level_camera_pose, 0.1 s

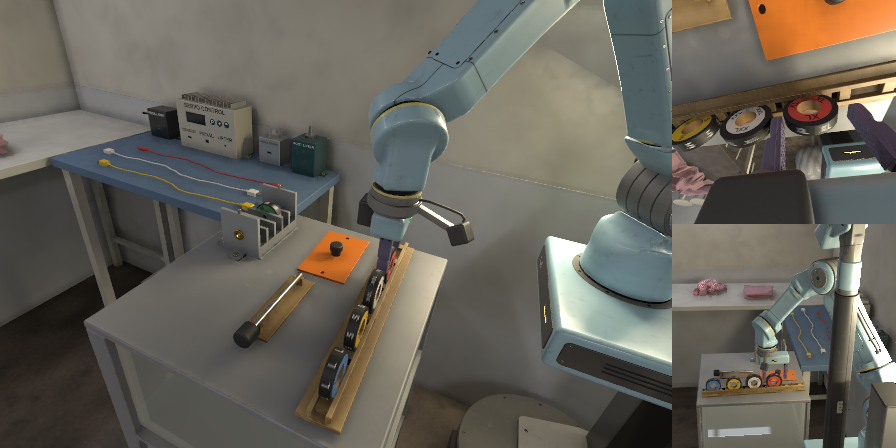R 91 300 427, 0 100 0, 37 0 93, 63. Base. Camera 356, 4 49 87, 100 -8 0
R523575357500600500537500593063 B500500500

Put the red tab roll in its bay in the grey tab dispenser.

R523575357500600500537500593048
